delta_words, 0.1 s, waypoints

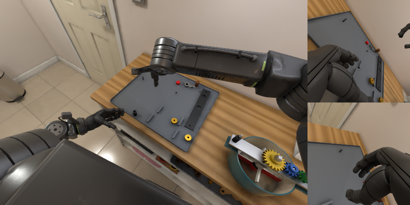R 6 374 378, 0 100 2, -10 -2 99, 32, tips 13 17 104, 20 61 105, 5 62 106, -9 33 56, -18 33 50. L -138 463 259, 99 3 -12, -10 -36 -93, 81, tips 13 10 103, 18 -89 104, 3 -90 105, -11 -90 102, -24 -88 86. Base. Camera 588, 0 81 59, 100 0 0

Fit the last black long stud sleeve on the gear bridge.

R right 2 near 1 tipaway 0 open 1t500500500i500500500m500500500r500500500l500500500 L right 2 near 1 tipleft 1 B515568532
